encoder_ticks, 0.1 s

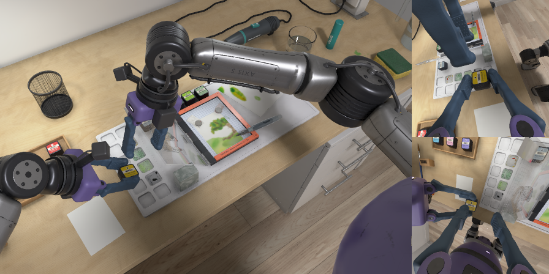R joints 93 7 -77 65 -83 87 -121, 560 43 178, 0 34 -94, 0 -94 -34, 46. L joints 85 41 -83 86 120 -61 128, 552 95 128, 1 -72 -69, -100 -1 0, 31. Torso joints 90. Camera 204 158 726, 46 -34 -82, -56 -83 3
3106,2128,1177,2788,1108,3037,670,46,3012,2510,1105,3032,3419,1349,3503,31,90

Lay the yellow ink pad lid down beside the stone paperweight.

3106,2120,1176,2787,1106,3034,676,46,3012,2510,1105,3032,3419,1349,3502,18,90
